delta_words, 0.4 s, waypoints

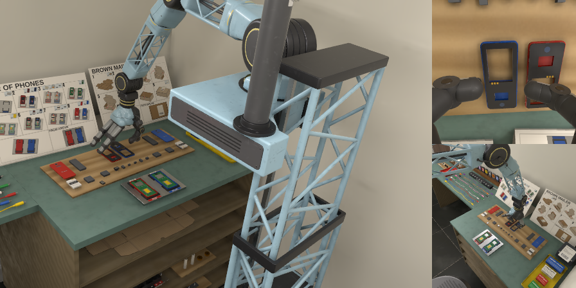R -255 971 1654, -3 100 -2, -75 -4 -66, 45, tips 0 -35 158, 30 124 157, 0 33 160, -30 125 157. Camera 1022, 7 49 87, 99 -13 0

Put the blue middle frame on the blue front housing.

R left 7 down 9 away 12 ccw 4 close 1t500500500i500500500m500500500r500500500
